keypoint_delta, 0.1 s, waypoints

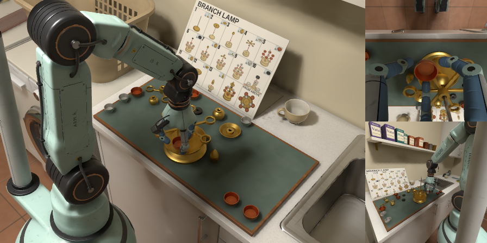R -11 883 838, 0 100 0, -29 0 96, 54, tips 0 -35 147, 30 17 146, -31 17 147. Base. Camera 1014, 0 69 72, 100 0 0

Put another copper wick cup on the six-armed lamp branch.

R503478496499500506501500498t500500500i500500500m500500500 B500501501
